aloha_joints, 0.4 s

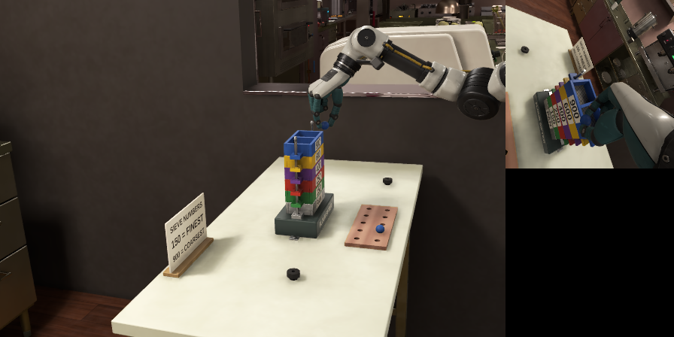R joints 35 45 84 58 -85 -34, 541 -477 1029, 7 -10 -99, 86 50 1, 9, tips 15 29 124, 16 61 126, 7 45 63, -10 42 56, -22 41 51. Torso joints 394. Base. Camera 530 973 1375, 13 -94 -31, -99 -12 -5
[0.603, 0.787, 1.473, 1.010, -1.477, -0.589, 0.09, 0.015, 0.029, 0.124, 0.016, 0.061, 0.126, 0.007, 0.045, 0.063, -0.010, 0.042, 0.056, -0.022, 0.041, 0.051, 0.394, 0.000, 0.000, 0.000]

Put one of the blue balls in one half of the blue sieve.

[0.778, 0.653, 1.179, 0.857, -1.432, -0.782, 0.00, 0.016, 0.041, 0.121, 0.017, 0.049, 0.121, 0.007, 0.045, 0.063, -0.010, 0.043, 0.056, -0.022, 0.042, 0.051, 0.394, 0.000, 0.000, 0.000]
